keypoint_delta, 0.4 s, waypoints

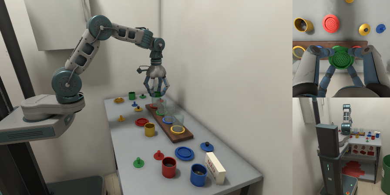R 47 327 854, -1 100 0, 45 0 89, 57, tips 0 -37 158, 38 0 157, 0 39 158, -38 0 158. Camera 486, -1 39 92, 100 3 0

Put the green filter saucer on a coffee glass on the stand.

R531517490509499513496499487t500512496i484500495m500483495r517500495
